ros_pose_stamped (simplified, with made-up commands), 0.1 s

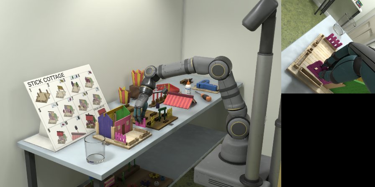R 445 188 62, 0 0 -100, 4 100 0, 2, tips 12 33 105, 17 47 105, 3 47 105. Base. Camera -380 1413 653, 53 -79 -30, -83 -56 0
pose: {position: {x: 0.4447, y: 0.1879, z: 0.0623}, orientation: {x: 0.020, y: 1.000, z: -0.001, w: 0.001}}
gripper: {position: 0.0015}
thumb: {thumb_x: 0.0125, thumb_y: 0.0332, thumb_z: 0.1048}
index: {index_x: 0.0175, index_y: 0.0472, index_z: 0.1049}
middle: {middle_x: 0.0034, middle_y: 0.0474, middle_z: 0.1052}
base: {forward: 0.0000, left: 0.0000, turn_left: 0.000}

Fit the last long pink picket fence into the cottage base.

pose: {position: {x: 0.4447, y: 0.1877, z: 0.0623}, orientation: {x: 0.021, y: 1.000, z: -0.001, w: 0.001}}
gripper: {position: 0.0000}
thumb: {thumb_x: 0.0130, thumb_y: 0.0379, thumb_z: 0.1035}
index: {index_x: 0.0174, index_y: 0.0451, index_z: 0.1039}
middle: {middle_x: 0.0035, middle_y: 0.0461, middle_z: 0.1047}
